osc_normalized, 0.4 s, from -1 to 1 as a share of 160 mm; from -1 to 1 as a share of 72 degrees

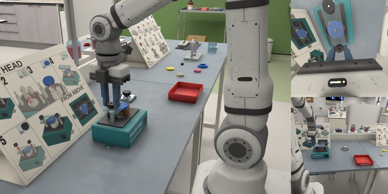R 435 -59 134, 0 -1 -100, -98 19 0, 27. Camera 103 647 484, 28 -88 -39, -95 -30 -1

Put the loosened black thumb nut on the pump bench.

[0.000, 0.000, 0.007, 0.002, 0.006, 0.628, 1.00]
